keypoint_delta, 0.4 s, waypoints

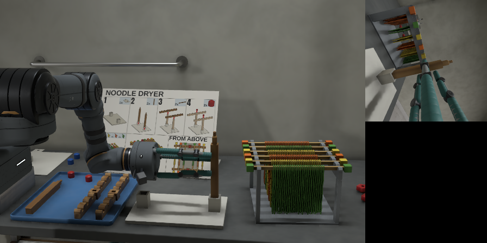R 56 429 1165, 99 1 -15, 8 -86 50, 42. Base. Camera 581, -1 26 97, 100 2 0

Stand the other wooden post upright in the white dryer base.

R414449501489558538499570568
